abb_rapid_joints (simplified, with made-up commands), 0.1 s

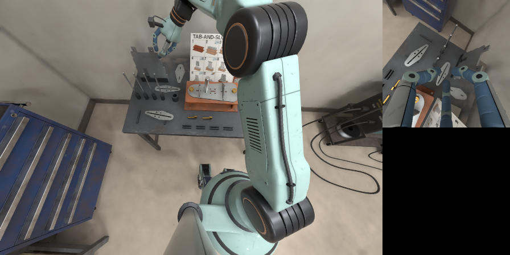R joints -22 41 57 34 69 9, 557 381 1085, -8 57 -82, 100 6 -6, 25, tips 0 -20 147, 17 11 146, -18 10 147. Torso joints 276. Base. Camera 29 213 1500, 37 2 -93, 5 -100 0
MoveAbsJ [-22.4,40.7,57.2,33.7,68.9,9.1], v10, fine, tool0;
g_MoveTo 24.9;
Set_thumb [0.0,-20.5,146.7];
Set_index [17.5,10.5,146.4];
Set_middle [-17.7,10.4,146.6];
Set_torso [276.3];
Set_base [0.0,0.0,0.0];

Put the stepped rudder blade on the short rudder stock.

MoveAbsJ [-22.5,41.2,56.5,33.6,69.1,9.3], v30, fine, tool0;
Set_index [17.5,10.6,146.3];
Set_middle [-17.7,10.5,146.5];
Set_base [2.5,2.5,0.0];
